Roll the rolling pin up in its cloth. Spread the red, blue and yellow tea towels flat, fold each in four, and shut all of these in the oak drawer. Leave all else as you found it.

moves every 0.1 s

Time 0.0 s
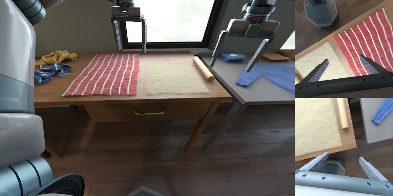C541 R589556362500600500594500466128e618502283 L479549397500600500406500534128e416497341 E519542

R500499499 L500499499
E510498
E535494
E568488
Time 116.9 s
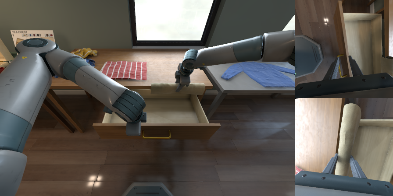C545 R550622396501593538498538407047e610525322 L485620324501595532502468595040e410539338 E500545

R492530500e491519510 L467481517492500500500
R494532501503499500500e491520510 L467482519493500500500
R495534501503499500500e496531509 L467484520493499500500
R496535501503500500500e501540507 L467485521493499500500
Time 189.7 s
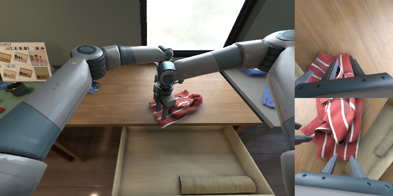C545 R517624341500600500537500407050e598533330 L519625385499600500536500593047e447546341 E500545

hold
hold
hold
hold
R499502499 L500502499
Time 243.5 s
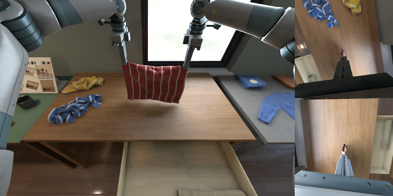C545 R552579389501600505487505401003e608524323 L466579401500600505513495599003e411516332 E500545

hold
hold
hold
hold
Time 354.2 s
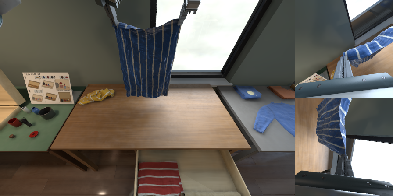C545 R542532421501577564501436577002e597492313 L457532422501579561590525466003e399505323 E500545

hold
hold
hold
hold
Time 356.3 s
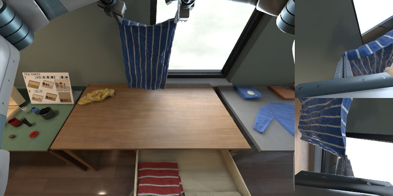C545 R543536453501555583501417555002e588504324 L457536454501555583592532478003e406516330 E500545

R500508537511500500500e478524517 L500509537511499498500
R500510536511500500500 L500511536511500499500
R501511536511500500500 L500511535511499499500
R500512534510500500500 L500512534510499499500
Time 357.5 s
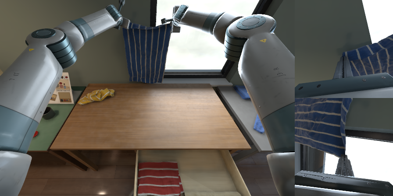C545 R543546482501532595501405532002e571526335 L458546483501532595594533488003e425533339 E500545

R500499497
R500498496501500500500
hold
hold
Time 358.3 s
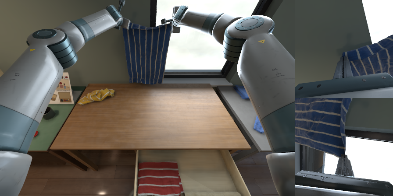C545 R543546482501531595501405531002e570526336 L458546483501531595594533488003e425534339 E500545

R500499494 L500499495
hold
hold
hold
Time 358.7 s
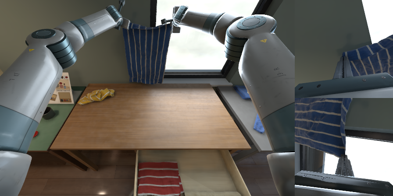C545 R543546481501531595501405531002e571526335 L458546482501531595594533488003e424534339 E500545

hold
hold
hold
hold
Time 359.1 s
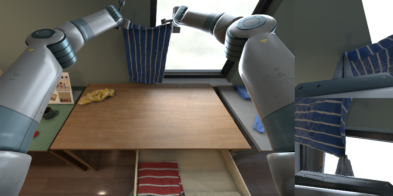C545 R543546481501531595501405531002e571526335 L458546482501531595594533488003e424534339 E500545

hold
hold
hold
hold
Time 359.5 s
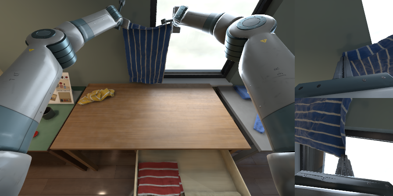C545 R543546481501531595501405531002e571526335 L458546482501531595594533488003e424534339 E500545

hold
hold
hold
hold
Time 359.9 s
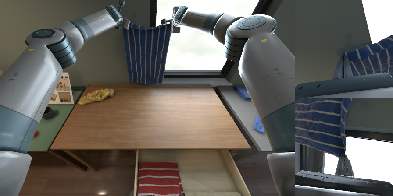C545 R543546481501531595501405531002e571526335 L458546482501531595594533488003e424534339 E500545

hold
hold
hold
hold
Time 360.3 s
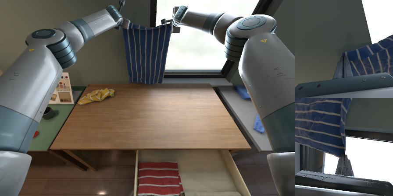C545 R543546481501531595501405531002e571526335 L458546482501531595594533488003e424534339 E500545

R500506494499500500500 L500506494
R500514490498500500500 L500514490498500500500
R501523481496500500500e513499498 L499523482496500500500
R501526472495500500500 L500526473494500500500
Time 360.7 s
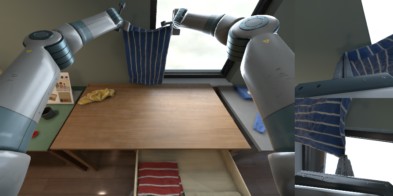C545 R543550479501533594501406533002e574525335 L458550480501533594594532487003e421535338 E500545

R501525459493500500500 L499525460492500501500e466499492
R500522450492500500500 L500522450491501501500e462494490
R500521445491500500500 L500520445490501501500
R500523445491500500500 L500523445490501501500
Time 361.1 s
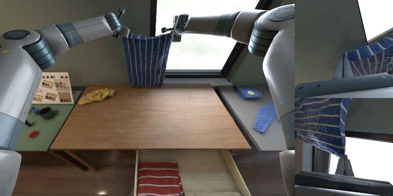C545 R543558465501540591501409540002e587519330 L457558466501542591593532484003e406533335 E500545

R500529448491500500500 L500529449489501502500
R501534453492500500500e522498491 L500534453489501502500
R501538456492500500500e519502493 L500538456489501501500
R500540457492500500500e516505495 L500539457490501501500
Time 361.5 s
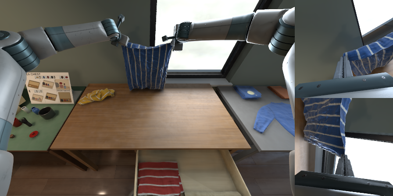C545 R543569449501549587501413549002e597517326 L457569450501552585593532479003e396533331 E500545

R500540457492500500500e516508496 L500540457490501501500
R500540457493500500500e514509497 L500540457490501502500
R500540457494500500500 L500540457490501502500
R501539458494500500500 L500539458490501502500
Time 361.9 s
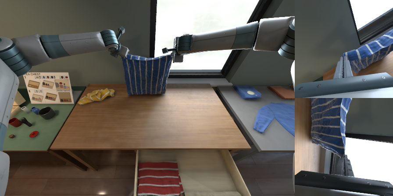C545 R543583434501555583501417555002e604520324 L457584435501561579592531475003e389536329 E500545

R500539458494500500500 L500539458489501502500
R500539459495500500500 L500539458489502502500
R500540458495500500500 L500540458489502501500
R500540458495500500500e508515500 L500540459490502501500
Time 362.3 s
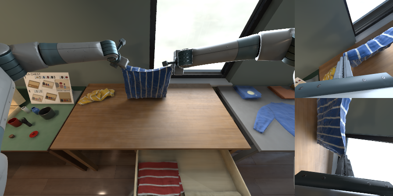C545 R542597420501560580501420560002e609525323 L457597421501571571590530469003e385539327 E500545

R500539459495500500500 L500540459490501501500
R500540459495500500500 L500540458490502502500
R500540459495500500500 L500540459490502502500
R500540459495500500500 L500539459490502502500
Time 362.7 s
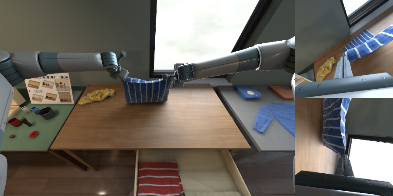C545 R542612406501565576501424565002e612531323 L457612408501578562589527464003e382544326 E500545

R500539459496500500500e504522502 L500539459489502502500
R500539459497500500500e501522503 L500539458489503502500
R500539459497500500500 L500539459489503502500
R500539459 L500539459489503501500
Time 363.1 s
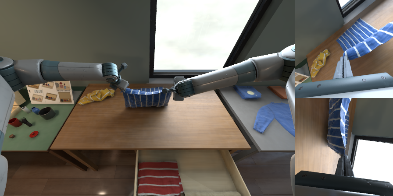C545 R542626393501568574501426568002e613539323 L457626394501585552587525458003e380548325 E500545

R500539459497500500500 L500539459489503501500e499513500
R500539459 L500539459489503501500
R500539459498500500500 L500539459489504502500
R500539459498500500500e501540499 L500539459489504502500
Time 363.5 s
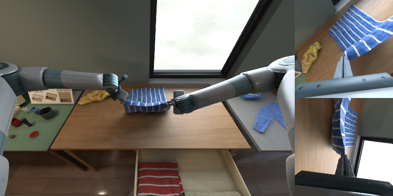C545 R542639379501570572501428570002e614549324 L456640380501591541585520452003e379553325 E500545

R500538459498500500500e504544496 L500538459489504502500
R500539459498500500500e503544495 L500539459489503502500
R500538459498500500500 L500538459489503501500
R500539459 L500538459489503501500
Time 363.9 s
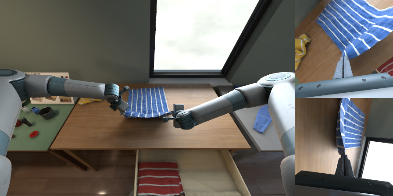C545 R542653365501571570501430571002e615564322 L456653366500596529583516446003e379559324 E500545

R500539459e502550488 L500538459489503501500
R500539459e503552485 L500538460489503500500
R501538459 L500538460489503500500
R500537459 L500538459489504500500
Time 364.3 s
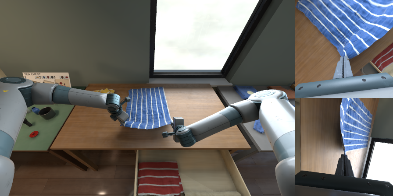C545 R542667351501572570501430572002e616581318 L456667353500599516581509442003e380567324 E500545

R499537458e501548479 L500537458489504501500
R499536458e501547477 L500536458490503501500
R500533460 L500533460492503500500
R500529462e501537478 L500529462494504500500
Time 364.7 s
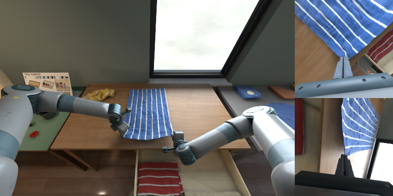C545 R541680337501572570501430572002e615597311 L456680339500600504578503438003e381575323 E500545

R500522469e503533476 L500522468496503500500
R500516476e504525480 L500516476497503500500
R501509485 L500509485
hold
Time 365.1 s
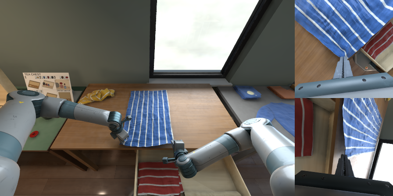C545 R541686329501572570501430572002e616607304 L456686330500600500576500435003e381579322 E500545

L500500497
hold
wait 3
R500499501 L500499501
R500499502
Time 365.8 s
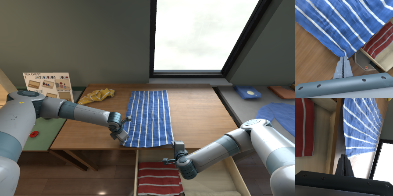C545 R541686328501572570501430572002e616607304 L456687330500600500576500435003e381580322 E500545

hold
hold
hold
hold
R500501499 L500502500
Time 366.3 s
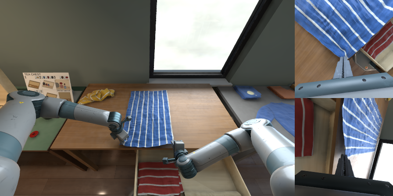C545 R541686329501572570501430572002e616607304 L456687330500600500576500435003e381579322 E500545

R500502499 L500506500
R500505498 L500511500
R500506497 L499514500
R500506497 L499514500
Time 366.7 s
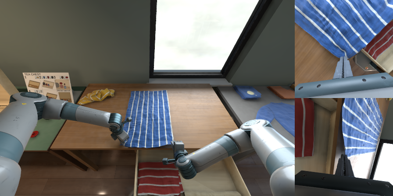C545 R541688329501572570501430572002e616607304 L456691330500600499576500435003e382581322 E500545

R501505497 L499511500501500500500
hold
L500503499
hold
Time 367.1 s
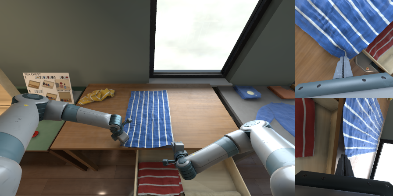C545 R542689328501572570501430572002e616608303 L455693331500600500576500435003e382583321 E500545

hold
R500499499499500500512 L498501498500500500536
L497501497
R499498499500500500500 L494500496
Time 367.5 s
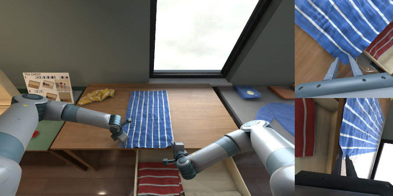C545 R542689328501572569501431572014e616608303 L455693330500600500576500435039e382583321 E500545

L493500494
L492500494
L494500495
R500499499 L496500496
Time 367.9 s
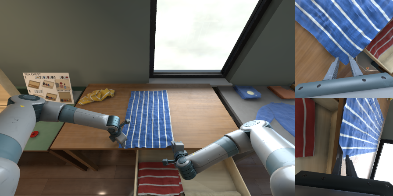C545 R542689328501572569501431572014e616608303 L453693329500600500576500435039e380583320 E500545

hold
hold
hold
R500494493 L499494498
R500489487 L498486499500499500500
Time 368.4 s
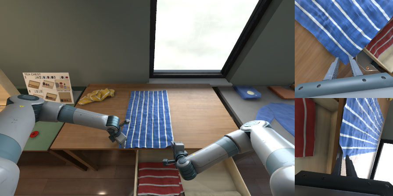C545 R542688327501572569501431572014e616608303 L452692329500600500576500435039e379583319 E500545

R500481483498500500500 L498475500500497500500
R500475484496500500500e504490505 L498468500500493500500
R500472490493500500500 L499466503500489500500
R500472496490500500500 L500468506500485500500
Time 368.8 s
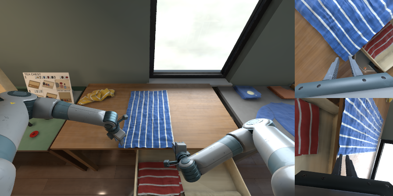C545 R542680323501576565501435576014e617606304 L452682330500600500581500442039e376578319 E500545

R500473502488500500500 L500470511500482500500
R500475506488500500500 L501473514499481500500
R500477511488500499500 L501478517500482500500
R500480516489500500500 L502483519500483500500
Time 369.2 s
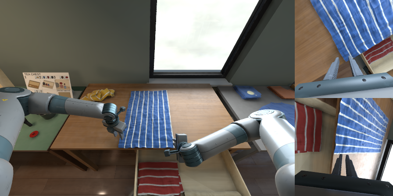C545 R542672325501584554501446584014e620596308 L452673335500600500592500461039e375573319 E500545

R500484518491500500500e504467513 L501489517500486501500
R500488517493500500500 L501493515500489500500
R500493511 L501496509500493500500
hold
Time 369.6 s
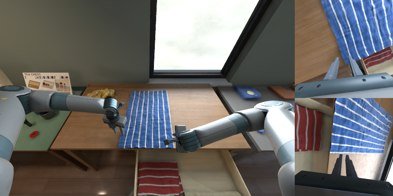C545 R542669331501588547501453588014e621586311 L452671339500600500596500473039e376572320 E500545

hold
R500499499
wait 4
R500500499
hold
hold
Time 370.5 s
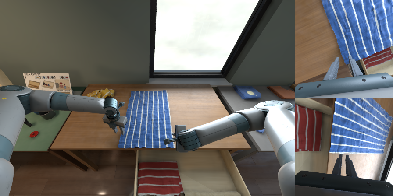C545 R542669331501588547501453588014e621586312 L453671340500600500596500473039e376572320 E500545

R500498503499500500538 L500497503500497500513
R500495509498500500500 L501495507500494500500
R501491516497500500500 L501491513500489500500
R501489521496501500500 L502489518500485500500e506493506
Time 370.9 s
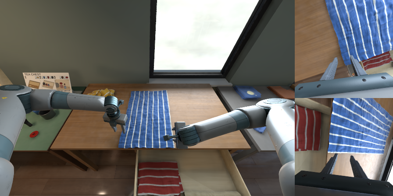C545 R542667335501589545501455589052e622584312 L453669343500600500598500481052e376572321 E500545

R501488525494501500500 L502487521500482500500
R500487527494501500500 L502486522501480500500
R500487527494500500500 L501486522500480500500
R500486527494500501500 L501486523500480500500
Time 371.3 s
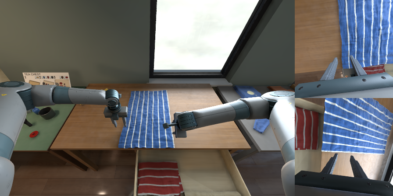C545 R542663344501593538502462593052e622576315 L454665350500600500600500505052e378569322 E500545

R500487526494500501500 L502486523500480500500
R500487526494501500500e496478509 L502487523501480500500
R500488526494501500500 L503487522501480500500
R500489526494500500500 L502488522500480501500
